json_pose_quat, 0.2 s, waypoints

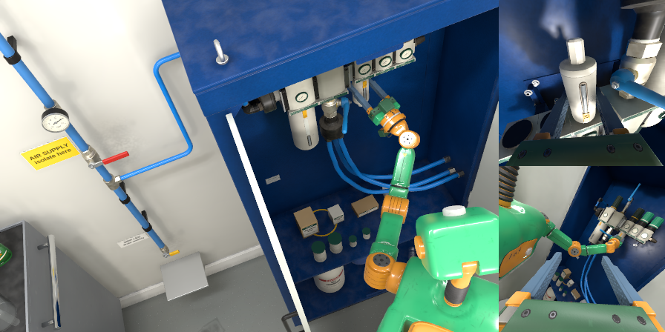R 279 -85 676, 0 100 -7, 91 3 41, 80. L 563 421 736, 46 83 31, -87 49 0, 46. Camera -425 14 1874, 43 41 -80, 45 -87 -20
{"right": {"position": [0.279, -0.085, 0.676], "rotation": [0.372, -0.397, -0.614, -0.572], "gripper": 0.080}, "left": {"position": [0.563, 0.421, 0.736], "rotation": [0.697, -0.298, 0.508, 0.409], "gripper": 0.046}}

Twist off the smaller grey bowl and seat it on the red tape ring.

{"right": {"position": [0.279, -0.085, 0.675]}, "left": {"position": [0.564, 0.419, 0.736], "rotation": [0.729, -0.258, 0.524, 0.356], "gripper": 0.036}}
